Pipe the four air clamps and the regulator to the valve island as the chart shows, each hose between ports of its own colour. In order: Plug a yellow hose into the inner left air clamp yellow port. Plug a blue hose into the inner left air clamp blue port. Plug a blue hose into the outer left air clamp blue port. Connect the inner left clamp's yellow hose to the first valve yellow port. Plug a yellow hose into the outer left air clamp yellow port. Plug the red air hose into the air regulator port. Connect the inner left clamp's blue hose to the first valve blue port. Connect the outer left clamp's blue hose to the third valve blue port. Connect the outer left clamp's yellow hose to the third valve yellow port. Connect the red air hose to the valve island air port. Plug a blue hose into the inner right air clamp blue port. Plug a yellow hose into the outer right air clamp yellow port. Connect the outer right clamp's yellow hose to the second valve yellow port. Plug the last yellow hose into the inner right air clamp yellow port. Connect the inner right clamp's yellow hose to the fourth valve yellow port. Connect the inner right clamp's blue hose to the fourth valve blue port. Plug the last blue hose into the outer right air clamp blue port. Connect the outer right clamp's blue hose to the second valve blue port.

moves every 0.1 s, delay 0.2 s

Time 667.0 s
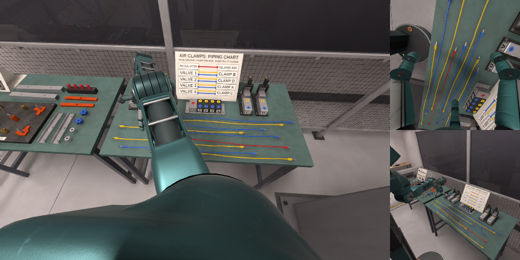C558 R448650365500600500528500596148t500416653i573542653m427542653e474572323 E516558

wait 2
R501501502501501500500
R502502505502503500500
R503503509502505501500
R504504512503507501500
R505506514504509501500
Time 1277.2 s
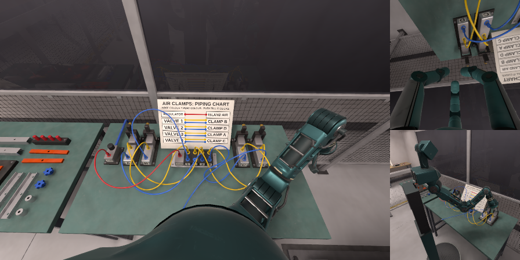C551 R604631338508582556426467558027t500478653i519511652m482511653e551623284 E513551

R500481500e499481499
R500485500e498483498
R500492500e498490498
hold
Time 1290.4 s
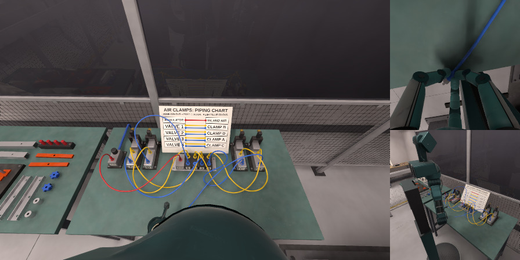C551 R464712272503600503569500428005t500481652i507504650m495503648e530645227 E513551

R478501521500513501500
R478501521500513501500
R479501520500513501500
R480501519499513501500
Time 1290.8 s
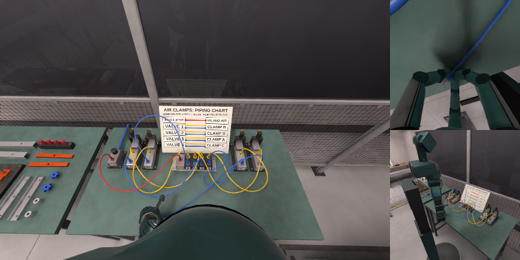C551 R452712282501600501551500414005t500481652i507504650m495503648e518649233 E513551

R484503515500510501500
R489505511500506501500
R495505505500503500500
R498503502
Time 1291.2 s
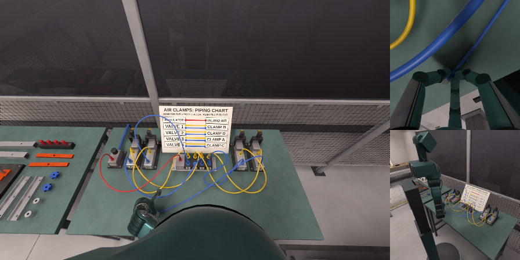C551 R446713288500600500538500408005t500481652i507504650m495503648e509650238 E513551

R500502500
hold
Ri477487482
hold
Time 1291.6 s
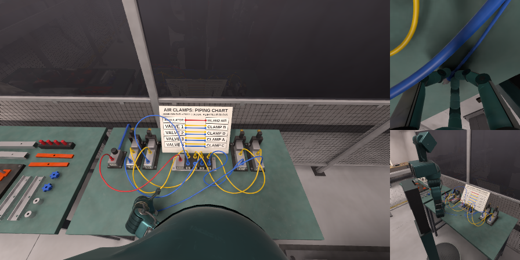C551 R445714289500600500537500407005t500481652i507504650m495503648e508650239 E513551

Rt500525485i476486480m523487481
Rt500528483i473484476m526485477
Rt500529482i472484475m527484476
Rt500523488i479488484m519489485
Rt500509496i497498497m501499498
Rt500499500i510506502m488507503
Rt500497500i512507503m486508504
R500501500i513507503m485509504
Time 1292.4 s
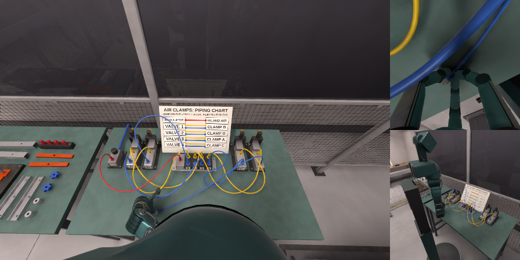C551 R445714289500600500537500407008t500481652i509505650m493504649e508650239 E513551

Rt500497501i507504502m491505503
Ri503501501m497502501
hold
Rt500503499i495497498m505497498
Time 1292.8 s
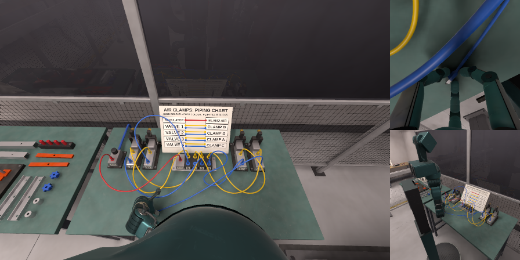C551 R445714289500600500537500407027t500479652i519511652m481511652e508650239 E513551

Rt500507497i491495496m509495496
R500498500i491495496m509495496
R500494500t500497501i503502502m497502502
R500489499500500501500
R500486497m493504503
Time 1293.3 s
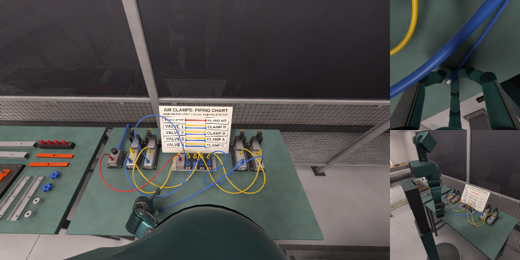C551 R445714289500600500537500407012t500485650i511507649m488507649e508650239 E513551

R500483492m497502501
R500483488
R500486489
R500491491
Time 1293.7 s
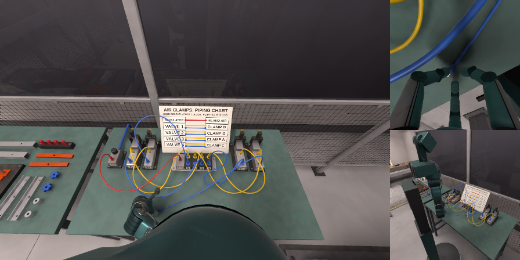C551 R445707287499600500537500407026t500479652i518510653m482511652e510650238 E513551

R499496495
hold
hold
hold
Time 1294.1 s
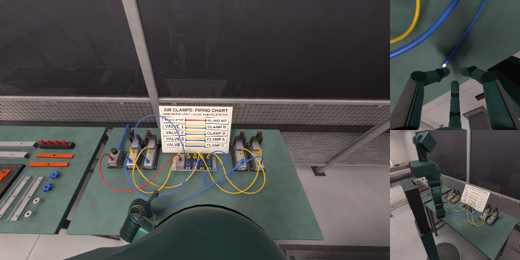C551 R445704284499600500537500407026t500479652i518511653m481511652e511650238 E513551

R500500499498504500500
R499500498496508501500
R498500497492514502500
R497500496489520503500
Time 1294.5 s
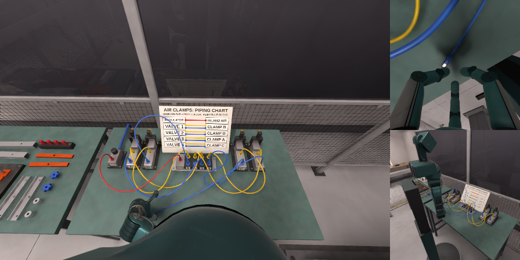C551 R445704283499600498533499406026t500479652i518511653m481511652e510650238 E513551

R496499495487525503500
R496500493485529504500
R496500493484531504500
R496500493483530503500
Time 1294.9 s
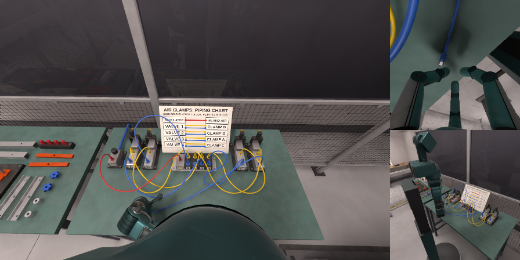C551 R443704280489597480497480402026t500479652i518511653m481511652e505650241 E513551

R496500494483530503500
R496500495484530503500
R496501495484530503500
R495501496483530503500
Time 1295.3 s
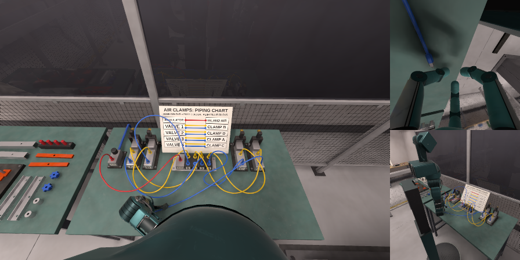C551 R441704277473591467461459418026t500479652i518511653m481511652e502650243 E513551

R496501496483530503500
R496501497483530502500
R496501497482530502500
R496501498482530502500
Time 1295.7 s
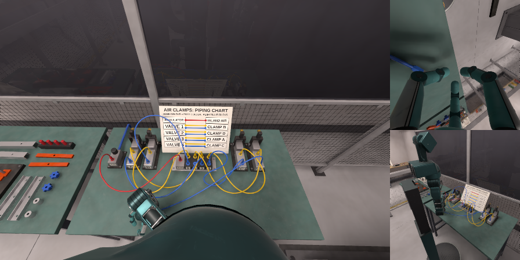C551 R438704275451579463432438461026t500479652i518511653m481511652e501650243 E513551

R497501498482529502500
R498501498482529501500
R498501499482529501500
R498502499481529500500
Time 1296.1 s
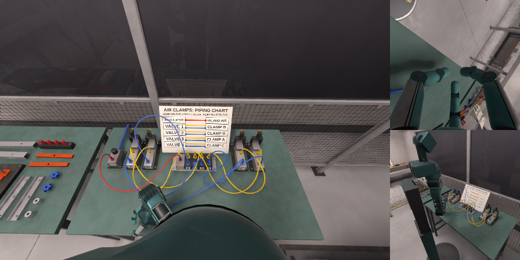C551 R436704275433567469427433512026t500479652i518511653m481511652e503650242 E513551

R499502500480529500500
R499501501480529499500
R500501502479528499500
R501501502478527498500
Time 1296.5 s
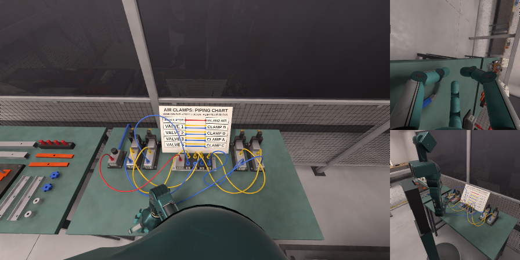C551 R435705275422561483443443559026t500479652i518511653m481511652e505650240 E513551

R502500503478526498500
R503499504478526498500
R504499504477526497500
R505499504476525497500
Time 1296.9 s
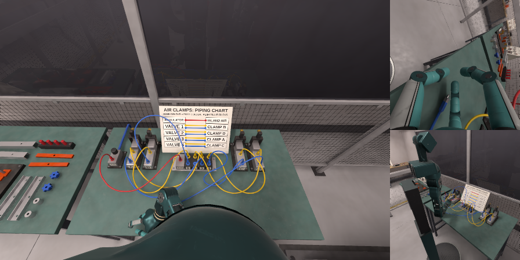C551 R436705277420559495473470591026t500479652i518511653m481511652e505650238 E513551

R507499506475524497500
R508499507474523497500
R509499507474523497500
R510499508474522497500
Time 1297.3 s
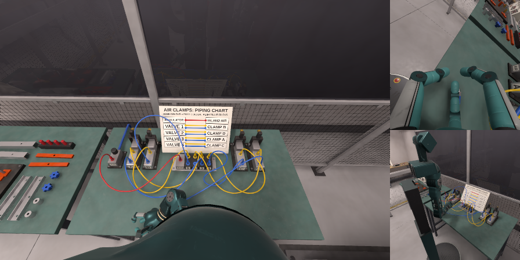C551 R438704279422563502508508599026t500479652i518511653m481511652e505650236 E513551

R512499508473521497500
R514500508472521497500
R515501509472521498500
R516502510472520498500
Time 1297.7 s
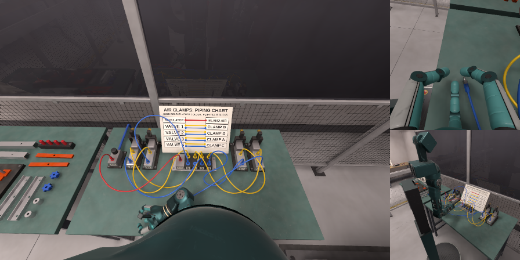C551 R443704282425566500536540584026t500479652i518511653m481511652e505650236 E513551

R517502509471519498500
R518502509471518498500
R516502508474516499500
R514502507478514499500
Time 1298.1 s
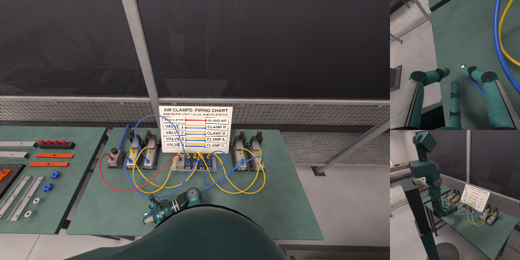C551 R450705286426567493557568546026t500479652i518511653m481511652e503650238 E513551

R510502504484510499500
R506502503490506500500
R503501501
R501500501499501499500
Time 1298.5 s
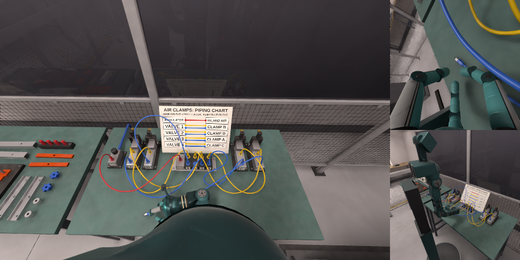C551 R456705288424564487563577512026t500479652i518511653m481511652e503650240 E513551

hold
R500500500
hold
hold
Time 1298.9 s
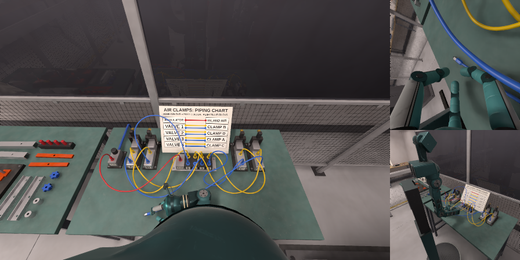C551 R456705288425564487564577510026t500479652i518511653m481511652e503650240 E513551

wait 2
R495502501500499501500
R488504502500497502500
R481507504500495502500
R477509506500495503500
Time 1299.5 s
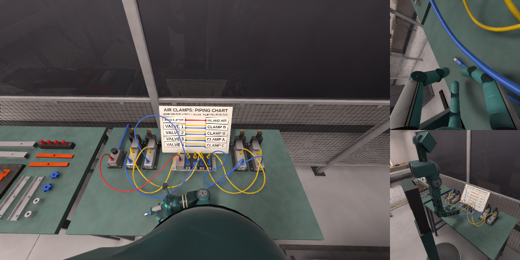C551 R452707289424563485562578513026t500479652i518511653m481511652e503650242 E513551

R480510505499496503500
R487510503500497501500
R494510501
R498509500
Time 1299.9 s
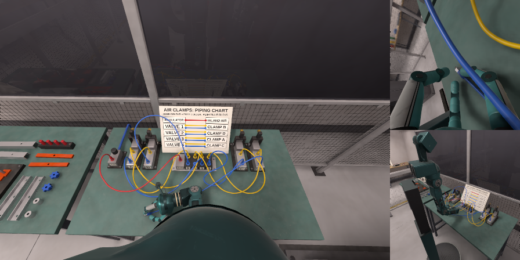C551 R445710290423561480559579515026t500479652i518511653m481511652e503650251 E513551

R500507500500500501500
R501505500
R501504501
hold
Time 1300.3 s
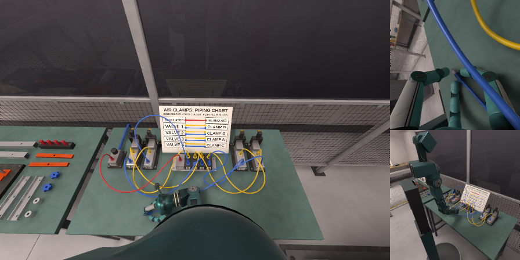C551 R445713291423560480558580516025t500479652i518510652m483510652e503649256 E513551

hold
hold
Ri502501501m497501502
Ri503502501
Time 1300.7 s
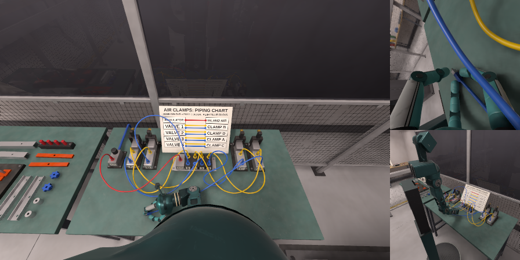C551 R445713291423560480558580516023t500479652i517510652m484510652e502649256 E513551

Rm497502502
Rm496502502
Ri504502501
Rm495503502
R499503500500500499500t500502500i500500501m499500501
Rt500505500i498499501m502499501
R500504500i497499501m503498501
Rt500505500i497498500
Rt500505500i497498500m503498500
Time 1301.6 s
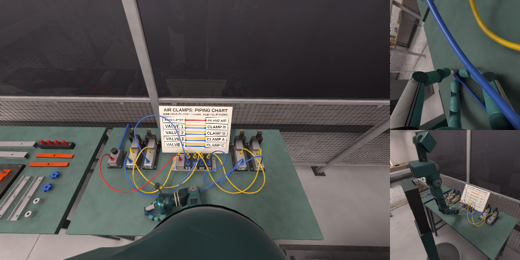C551 R445713291423560480558580516016t500483652i514508652m487508652e502649256 E513551

Rt500505500i501501500m499501500
Rt500505500
Rt500505500
Rt500505500i502501501m498501501
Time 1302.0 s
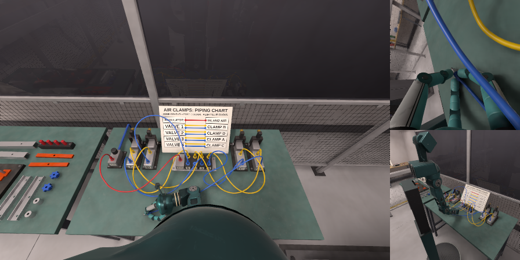C551 R445714291423560480558580516011t500488652i513508652m487507652e503649256 E513551

R499501499t500505500
R499499499t500501500m499501501
R500496499t500507496i491495496m509495496
R500493499t500516489i477487485m523487485
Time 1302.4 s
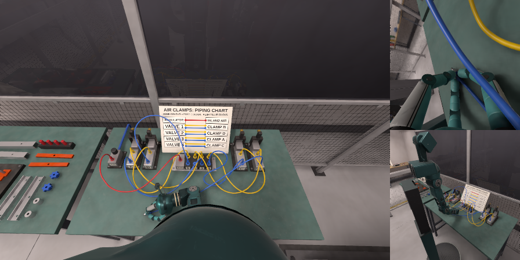C551 R445713291423561480558580516009t500494652i514508652m486508652e502649255 E513551

R501490498t500527480i466480471m534480471
R502488496i470483474
R504486494t500519487i478488483m522487482
R504485494t500498502i504502504m497501503
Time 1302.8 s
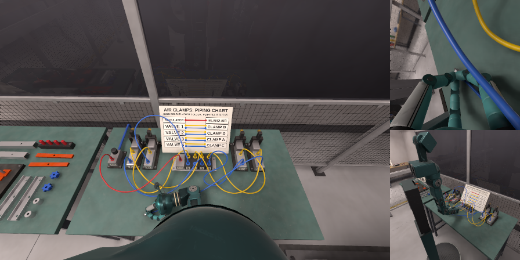C551 R446709289423561480559579516000t500497650i507504648m493504649e503650251 E513551

R503488494t500497502
R502493496m497502503
R501497499i500500501m500500501
R500499500i498499500m502499500
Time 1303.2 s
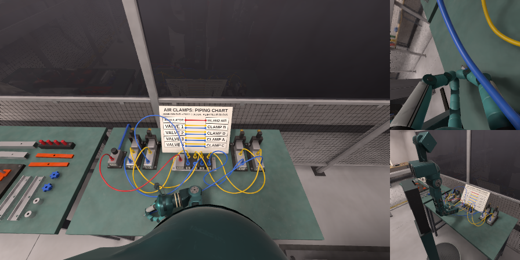C551 R447704288423561480559579516003t500494652i510506652m490506652e503650245 E513551

Ri497498500m503498500
Rt500501500i497498500m503498500
Ri497498500m503498500
Ri496498500m504498500
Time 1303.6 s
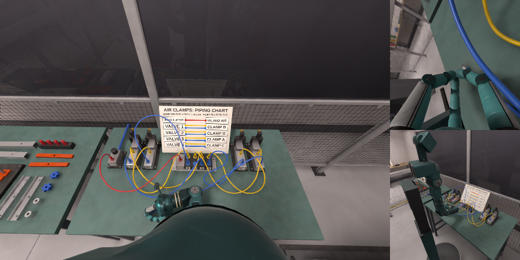C551 R447704287423561480559579516002t500493652i509505653m491505653e503650245 E513551

Rt500502499i497498498m503498498
Rt500504498i495497497m505497497
hold
Ri495497497m505497497
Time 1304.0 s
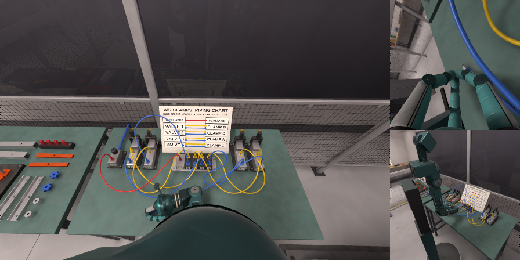C551 R447704287423561480559579516000t500493653i508504653m492504653e503650245 E513551

Rt500504498
hold
Rt500502499i497498498m503498498
R499502502t500495499i503502499m497502499
R497503504500499500500t500488500i509505500m491505500
R495504507t500486500i511506500m489506500
R495506507500499499500
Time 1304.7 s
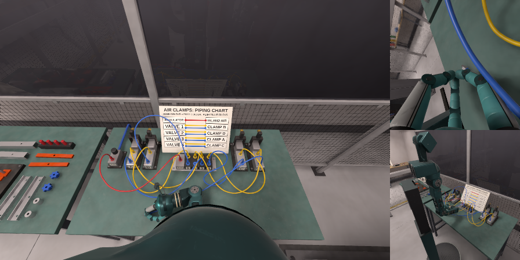C551 R446705289423561479558580516011t500486652i512507652m488507652e503650246 E513551

R497509505500499499500
R498511503t500499500i502501500m498501500
R499511501
R500511500
